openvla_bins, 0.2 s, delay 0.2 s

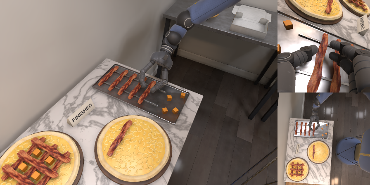R 47 -30 934, -45 89 -8, -89 -45 -5, 26, tips 0 -25 177, 15 23 178, -15 24 178. Base. Camera 702, 6 -69 -72

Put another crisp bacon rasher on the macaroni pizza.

128 131 131 128 128 128 44 128 128 128 128 128 128 128 128 128 128 128 128
